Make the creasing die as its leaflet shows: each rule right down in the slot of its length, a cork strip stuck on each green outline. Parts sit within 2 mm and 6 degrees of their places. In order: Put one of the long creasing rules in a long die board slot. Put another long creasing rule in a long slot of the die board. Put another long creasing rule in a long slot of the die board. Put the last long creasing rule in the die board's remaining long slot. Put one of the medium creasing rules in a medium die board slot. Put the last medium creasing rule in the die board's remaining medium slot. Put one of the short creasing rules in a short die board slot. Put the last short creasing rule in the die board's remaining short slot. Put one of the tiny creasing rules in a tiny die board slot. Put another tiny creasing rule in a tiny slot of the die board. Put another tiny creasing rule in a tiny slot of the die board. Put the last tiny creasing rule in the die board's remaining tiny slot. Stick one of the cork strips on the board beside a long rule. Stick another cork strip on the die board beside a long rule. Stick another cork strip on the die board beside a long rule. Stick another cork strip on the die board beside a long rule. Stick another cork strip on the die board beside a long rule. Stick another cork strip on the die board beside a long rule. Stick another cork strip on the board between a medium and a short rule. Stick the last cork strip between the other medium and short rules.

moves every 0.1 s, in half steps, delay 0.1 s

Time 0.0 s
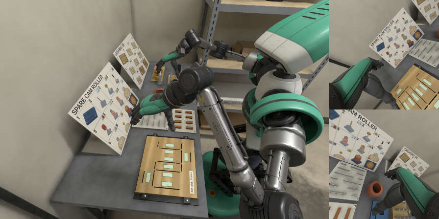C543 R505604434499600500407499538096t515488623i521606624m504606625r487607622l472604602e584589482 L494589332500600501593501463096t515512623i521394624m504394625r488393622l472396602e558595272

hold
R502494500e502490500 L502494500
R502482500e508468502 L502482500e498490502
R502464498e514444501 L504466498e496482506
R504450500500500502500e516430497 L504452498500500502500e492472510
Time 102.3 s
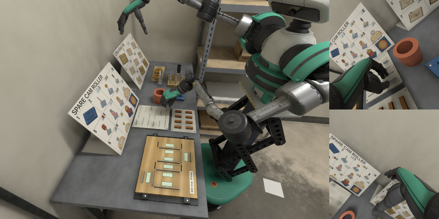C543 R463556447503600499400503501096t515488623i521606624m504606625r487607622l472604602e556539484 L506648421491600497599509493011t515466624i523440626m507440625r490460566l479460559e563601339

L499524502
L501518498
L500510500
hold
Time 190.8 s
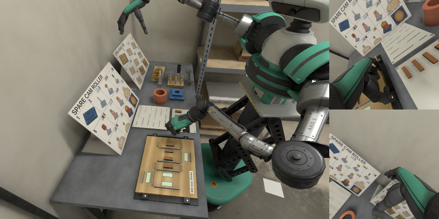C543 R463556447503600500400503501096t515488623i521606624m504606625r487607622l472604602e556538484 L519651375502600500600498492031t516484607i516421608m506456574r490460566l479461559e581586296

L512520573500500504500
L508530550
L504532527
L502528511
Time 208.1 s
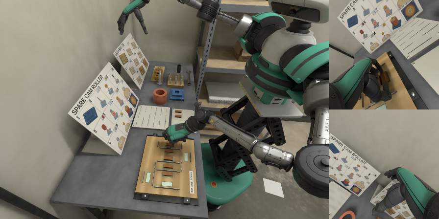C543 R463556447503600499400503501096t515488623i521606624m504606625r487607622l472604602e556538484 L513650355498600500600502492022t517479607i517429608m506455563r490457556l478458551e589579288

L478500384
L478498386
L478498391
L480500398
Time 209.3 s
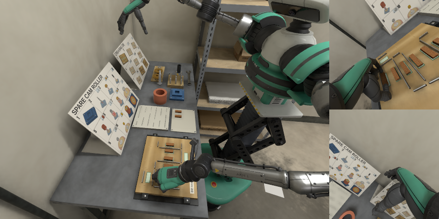C543 R463556447503600499400503501096t515488623i521606624m504606625r487607622l472604602e556539484 L505656311499600500600501493022t517479607i517429608m506455563r490457556l478458551e601571281

hold
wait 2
L502502501
L502504501501502498500
L502506501
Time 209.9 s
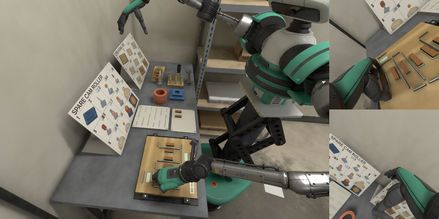C543 R463556447503600499400503501096t515488623i521606624m504606625r487607622l472604602e556538484 L505656311499600499600501493022t517479607i517429608m506455563r490457556l478458551e601572281

L500504500
L499504502e493496502
L499504502
hold
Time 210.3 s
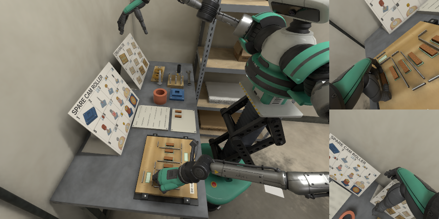C543 R463556447503600499400503501096t515488623i521606624m504606625r487607622l472604602e556538484 L505658311500600500600500492022t517479607i517429608m506455563r490457556l478458551e600572281

L500502500
hold
hold
Lt500497499i500504499
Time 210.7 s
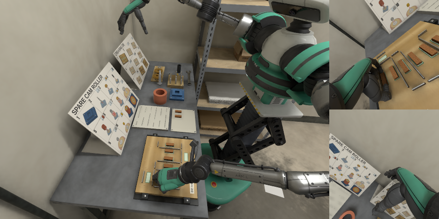C543 R463556447503600499400503501096t515488623i521606624m504606625r487607622l472604602e556538484 L505658311499600500600501492022t517479607i517429608m506455563r490457556l478458551e600571282

L500500500t499500500i500501500
Lt500501500i500499500
Lt500502500i500498500
Lt499503500i500498500
Lt499503500i500497500
Lt499504501i499495500m500501504r500502504l500501503
Lm500501506
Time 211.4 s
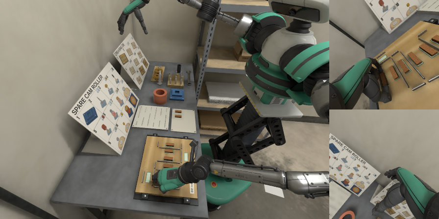C543 R463556447503600499400503501096t515488623i521606624m504606625r487607622l472604602e556538484 L505658311500600500600500492026t516482607i517426608m506455563r490457556l478458551e600571282

Lt501501500m500500506r500502507l501502506
Lm500500506l500501503
L500498500m500500505r500500504
Lm500501504r500500502l500500502
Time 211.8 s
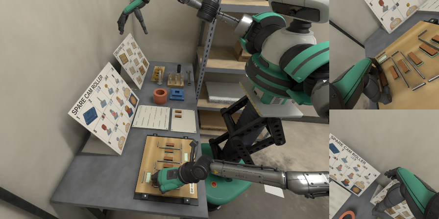C543 R463556447503600499400503501096t515488623i521606624m504606625r487607622l472604602e556538484 L505658311500600500600500492031t516485607i516422608m506456569r490459562l479460556e600571282

L499494502r500500502
L499490502m500500501
L501484503r500500501l501500502
L506482500499500497500
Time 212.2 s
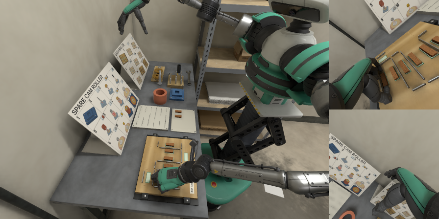C543 R463556447503600499400503501096t515488623i521606624m504606625r487607622l472604602e556538484 L505657311500600500600500492030t516485607i516422608m506457574r490459565l478461558e600571281

L516482498499500491500
L527488496499500487500
L531496497498502489500
L526504499499502491500
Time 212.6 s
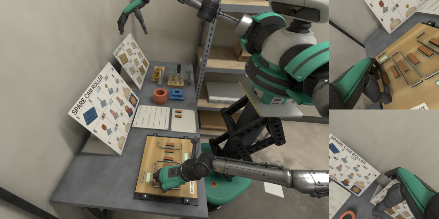C543 R463556447503600499400503501096t515488623i521606624m504606625r487607622l472604602e556538484 L508654311504600499600495492030t516484607i516422608m506456574r490459566l479461560e602569281

L518510498500500494500
L507512498
L501512498
hold
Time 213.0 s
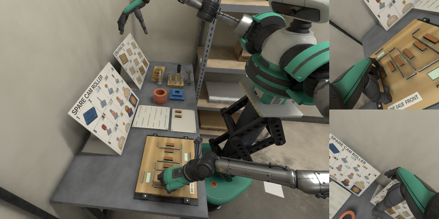C543 R463556447503600499400503501096t515488623i521606624m504606625r487607622l472604602e556538484 L512655311509600499599491492030t516484607i516422608m506456574r490459566l479461560e603569280

hold
L502502501
Li500498501
hold
L502492501
L501482503
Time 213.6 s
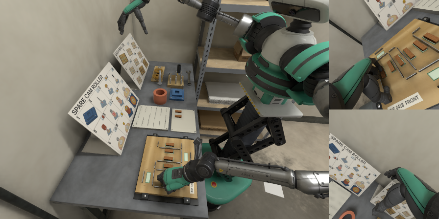C543 R463556447503600499400503501096t515488623i521606624m504606625r487607622l472604602e556538484 L512656311509600499599491492030t516484607i516422607m506456574r490459566l479461560e603569280

L501472513
L502472529
L506480556i500501500
L508492578
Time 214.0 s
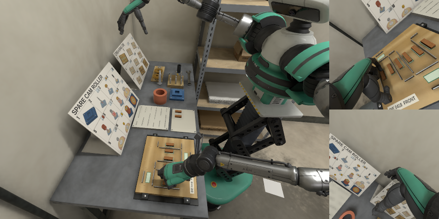C543 R463556447503600499400503501096t515488623i521606624m504606625r487607622l472604602e556538484 L512651314509600499599491492031t516484607i516421608m506456574r490459566l479461560e603568280

L511500599501500503500
L514500608500500504500
L515500615500500504500
L515500617e452528524
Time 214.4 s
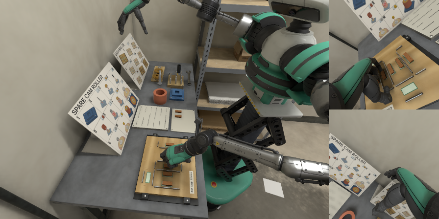C543 R463556447503600499400503501096t515488623i521606624m504606625r487607622l472604602e556538484 L514651334507600499599493492030t516484607i516422608m506456574r490459566l479461560e599571282

L513500615500500504500
L513498615
L513500615500500504500
L513500615
